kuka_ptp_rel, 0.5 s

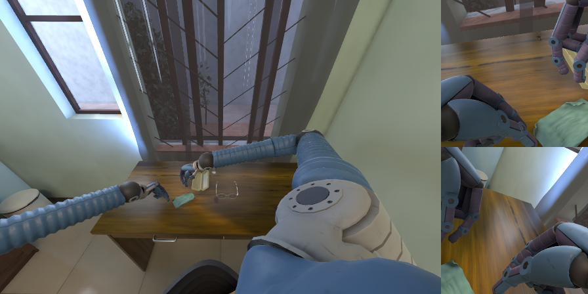R joints 45 70 -71 118 39 -35 58, 614 -320 85, 7 27 -96, 98 17 12, 0, tips 17 31 144, 15 56 142, 6 35 81, -9 32 70. L joints 80 18 -110 95 56 -33 84, 620 -200 60, -34 -39 -86, -90 40 17, 0, tips 16 -30 144, 15 -55 142, 6 -32 77, -9 -31 71. Torso joints 454. Camera 61 -66 768, 58 -57 -59, -70 -72 0

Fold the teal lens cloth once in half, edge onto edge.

R: PTP_REL {A1 2.20, A2 7.81, A3 -0.18, A4 7.31, A5 8.13, A6 -5.09, A7 -3.72}
L: PTP_REL {A1 3.83, A2 -5.93, A3 -5.35, A4 -3.40, A5 8.16, A6 7.39, A7 -15.42}
L: SET_thumb({thumb_x 0.5, thumb_y 0.0, thumb_z -0.9})
L: SET_middle({middle_x -0.1, middle_y 0.1, middle_z 1.2})
